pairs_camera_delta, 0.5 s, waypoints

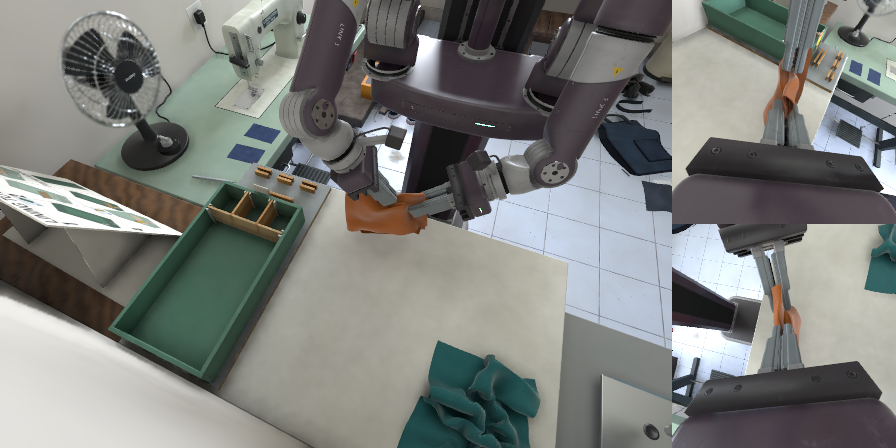R 94 -51 606, 59 45 67, -3 84 -54, 3. L 154 -33 632, -84 29 46, 0 -84 54, 8. Base. Camera 657, -4 -54 -84

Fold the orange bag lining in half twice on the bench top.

R: position x=+0 y=+0 z=+0 rotation rx=+0.1 ry=+0.0 rz=-0.1 grip=-1 | L: position x=+0 y=+0 z=+0 rotation rx=+0.0 ry=+0.0 rz=+0.0 grip=-1 | base forward=+0 left=+0 turn_left=+0.0
